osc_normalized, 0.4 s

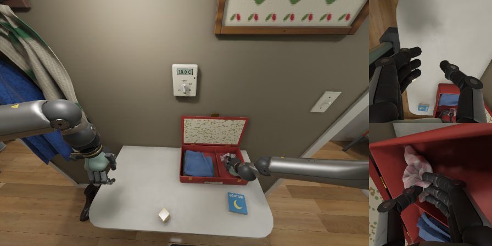R 576 -253 38, 64 0 -77, -77 0 -64, 2, tips 0 -23 143, 23 -5 143, 0 -4 143, -23 -4 143. L 386 328 224, 0 0 -100, 100 0 0, 34, tips 0 26 145, 23 -25 147, 0 -25 147, -23 -25 146. Base. Camera 140 4 714, 77 4 -64, 5 -100 0

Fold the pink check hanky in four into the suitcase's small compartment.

[-0.064, 0.002, 0.010, 0.004, 0.168, 0.000, 0.92, 0.000, 0.004, 0.007, 0.000, -0.040, 0.006, 0.000, -0.038, 0.008, 0.000, -0.042, 0.007, 0.000, 0.000, 0.000, 0.000, 0.000, 0.000, 0.47, 0.000, 0.000, 0.000, 0.000, 0.000, 0.000, 0.000, 0.000, 0.000, 0.000, 0.000, 0.000, 0.000, 0.000, 0.000]
